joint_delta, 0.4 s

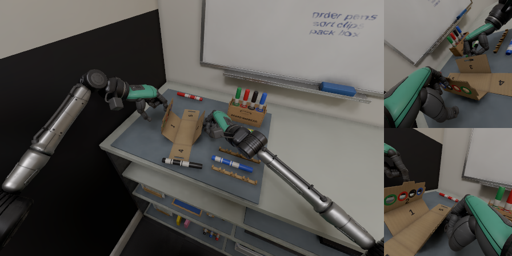R joints 29 32 -37 101 14 -30 58, 601 -64 54, 39 55 -74, 90 -6 44, 0, tips 21 44 80, 17 48 125, 6 44 74, -10 40 66, -22 39 60. L joints 52 27 -29 82 72 -68 -36, 618 104 111, 13 -22 -97, -51 82 -26, 34, tips 15 -13 124, 15 -80 125, 6 -44 74, -10 -40 66, -21 -39 60. Torso joints 234. Base. Head -2 36. Camera 146 -3 489, 72 -3 -69, -3 -100 0

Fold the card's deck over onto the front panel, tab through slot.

Rt500500500i500500500m500500500r500500501l500500500 L562445482391569435357499t500500500i500500500m499500500r500500500l500500500 B500500500
